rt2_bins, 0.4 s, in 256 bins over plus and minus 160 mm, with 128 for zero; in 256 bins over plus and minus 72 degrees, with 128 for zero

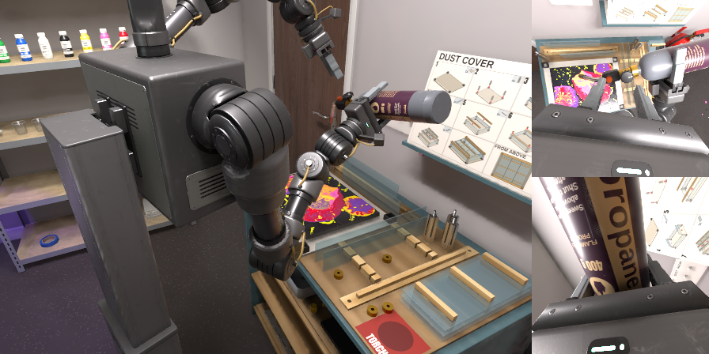R 598 -188 1325, 88 -14 46, 41 -27 -87, 73. L 569 -30 1377, 39 -37 -84, -59 -80 8, 50. Base. Camera -233 -652 1588, 57 67 -48, 75 -66 -3

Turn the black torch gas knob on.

0 127 137 139 120 121 121 108 134 128 130 123 130 137 138 128 128 128
